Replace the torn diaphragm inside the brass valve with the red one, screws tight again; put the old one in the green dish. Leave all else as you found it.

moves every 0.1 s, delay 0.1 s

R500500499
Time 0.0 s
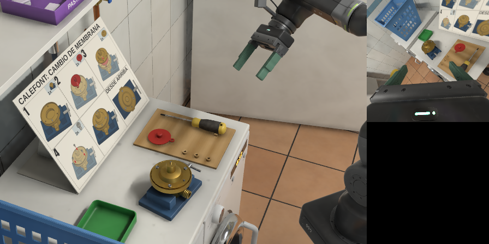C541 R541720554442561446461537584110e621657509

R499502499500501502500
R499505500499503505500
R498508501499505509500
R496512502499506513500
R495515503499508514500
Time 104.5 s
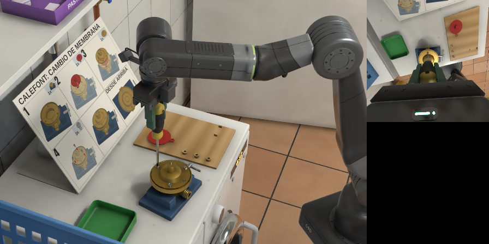C541 R485729517500600500554500584031e577667505

R507486507499515504500
R514483516496530508500
R518487523494544511500
R520492527491551512500
R519499528488551511500
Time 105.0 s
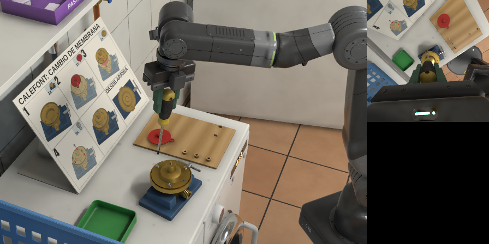C541 R492724526483599496592517535031e592661509

R518504529485550510500
R518507529483550510500
R517508528481549509500
R516509527478548507500
R515510526476548506500
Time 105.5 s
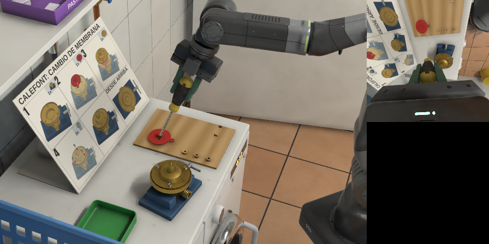C541 R500728542460591489576527440031e608658512

R514510525475547506500
R513510523473546505500
R512510523472545505500
R512511522471544505500
R511511520469544504500
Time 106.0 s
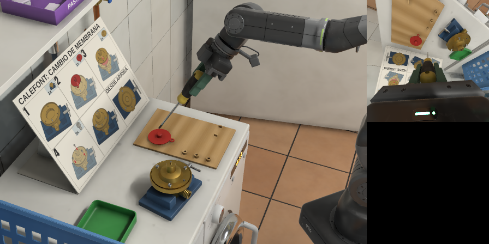C541 R507734555441580488499485401031e614657512

R510511518468543504500
R510511518468542505500
R510510517467542506500
R509511515466541506500
R508512514465540507500
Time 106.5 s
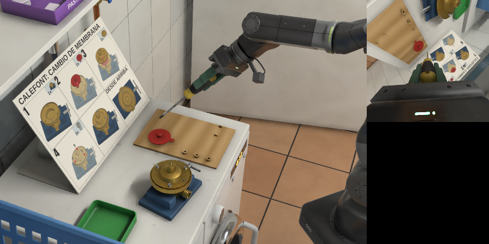C541 R512740565427568495440432457031e616657512

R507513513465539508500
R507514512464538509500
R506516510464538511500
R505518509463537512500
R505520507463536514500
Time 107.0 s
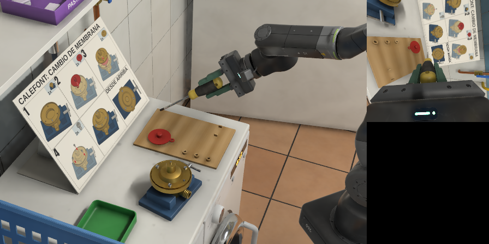C541 R515750573416553512463429560031e615658514

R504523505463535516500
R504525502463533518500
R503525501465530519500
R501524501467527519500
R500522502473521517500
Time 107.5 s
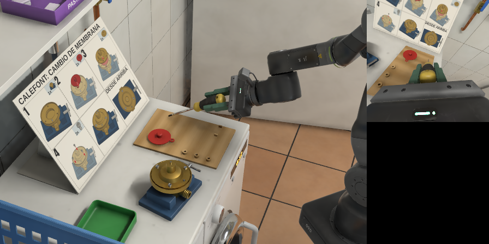C541 R517764574414540531526483595031e607659524

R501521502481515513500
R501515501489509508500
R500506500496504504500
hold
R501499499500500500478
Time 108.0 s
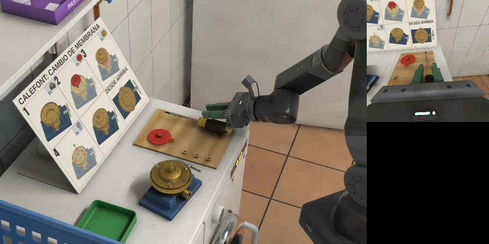C541 R517769575414536536538500592022e600662534

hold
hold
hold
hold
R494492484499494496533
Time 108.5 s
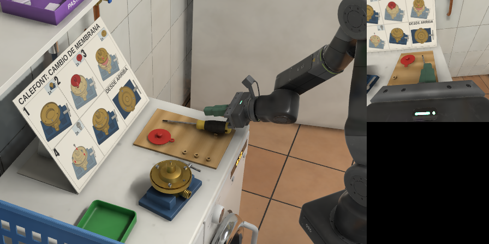C541 R517769575414536536538500592000e600662533

R488485470497487493540
R487482465497485491540
R487483467498486491540
R486481467498486491540
R486481466498486490536
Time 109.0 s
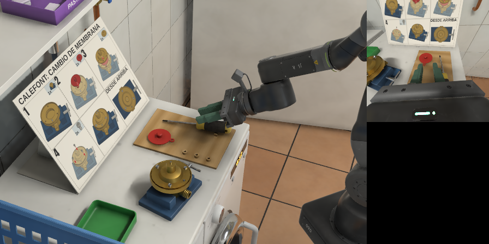C541 R510760558414550511513500599044e610658516

R486481465499486490500
R487481464500487490500
R486483463501487489500
R485485461501487488500
R485490460502488488500
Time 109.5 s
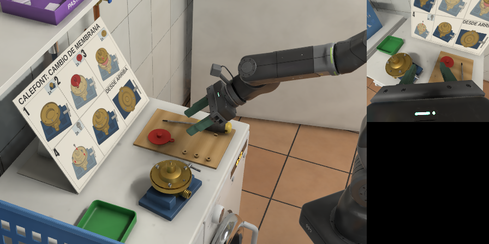C541 R502751537426567491487500599062e615657510

R486494461503489488500
R486499461503490487500
R485503461503490486500
R485505460503491486500
R487505463503492487500
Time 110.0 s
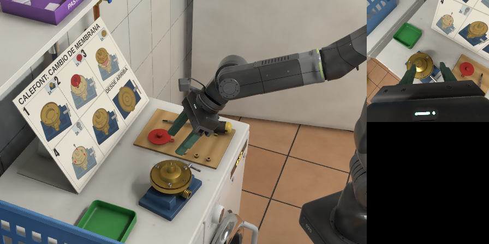C541 R494750516448584483469500595062e605658508

R493503477502495492500
hold
R501499500
hold
R500501500500500500482
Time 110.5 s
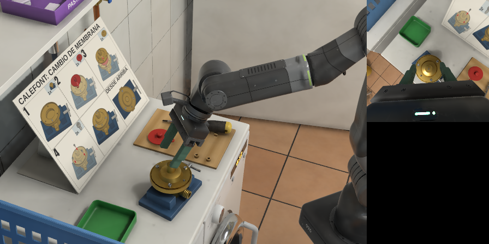C541 R492751510455587483465500593062e601659507

R500510500
R501519500
R501521500
R501518500
R501511500
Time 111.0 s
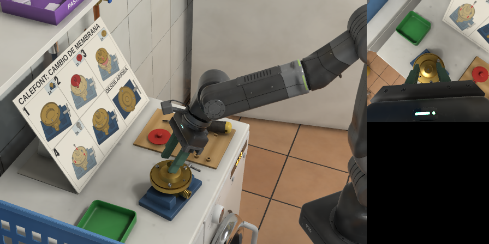C541 R492760510455588483465500594044e597660507

R501505500
hold
hold
R501499500500500501460
R501499500500500501460
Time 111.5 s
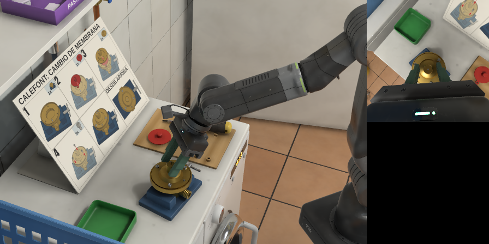C541 R492761510454587483465500593044e596660507

R500499500500500500460
hold
R501500500500500500471
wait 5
R501496499
R501492499
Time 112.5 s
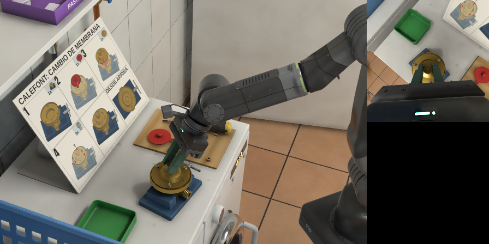C541 R492761510455587483465500593023e596660507

R501491500
R501495500
R501497500
hold
hold
hold
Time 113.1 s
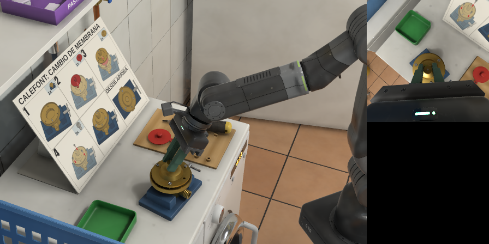C541 R492759510454587483464500593023e597660507

R501493500
R500488501
R498483503
R494481508500499500500
R484486521
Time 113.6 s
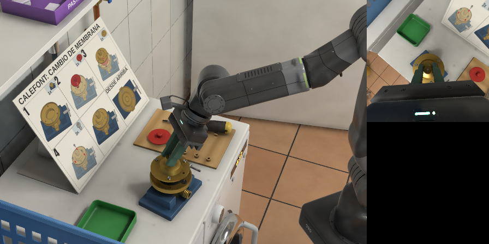C541 R491753512455587482464500593023e599660508

R473493534500499500500
R467498540
R468499539500499501500
R474504533
R481511525
